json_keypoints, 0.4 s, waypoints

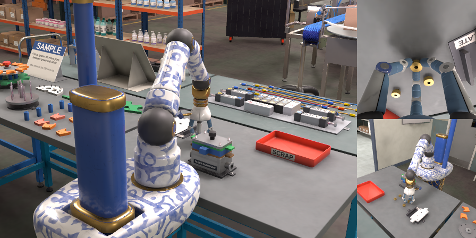R 557 197 19, 0 0 -100, 86 51 0, 20, tips 0 -18 146, 15 9 146, -16 9 146. Base. Camera -877 -813 784, 73 57 -36, 62 -79 1
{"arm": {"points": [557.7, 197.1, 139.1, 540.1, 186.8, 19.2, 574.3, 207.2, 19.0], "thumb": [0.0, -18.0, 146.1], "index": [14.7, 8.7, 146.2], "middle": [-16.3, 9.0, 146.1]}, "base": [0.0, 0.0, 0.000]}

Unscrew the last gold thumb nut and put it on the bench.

{"arm": {"points": [558.0, 197.6, 135.4, 546.9, 191.2, 15.5, 568.1, 203.8, 15.4], "thumb": [0.0, -9.8, 142.3], "index": [4.6, 3.7, 141.2], "middle": [-5.2, 2.0, 140.1]}, "base": [-0.1, 0.1, 0.000]}
